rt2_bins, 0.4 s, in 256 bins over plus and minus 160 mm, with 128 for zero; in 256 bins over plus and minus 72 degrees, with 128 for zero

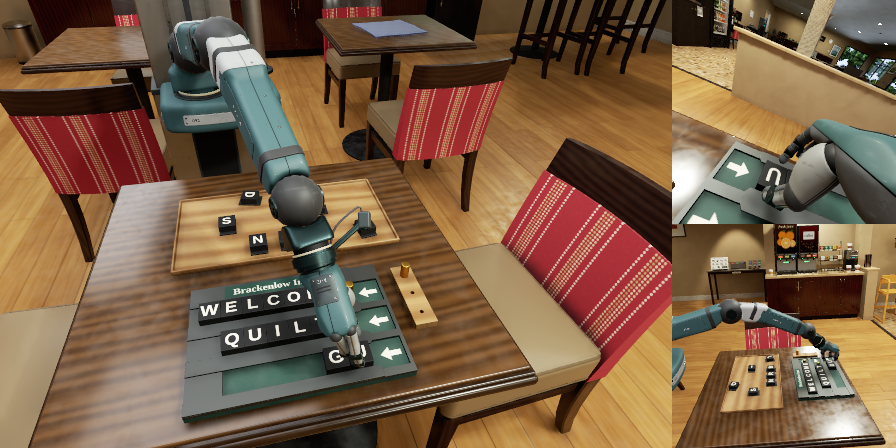R 848 151 803, 10 32 -94, 97 -25 2, 24, tips 15 19 125, 15 72 126, 6 44 64. Camera 1182 -1 1328, -74 25 -62, 32 95 1

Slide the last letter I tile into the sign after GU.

0 79 135 140 114 125 147 168 128 126 128 128 132 128 128 127 134
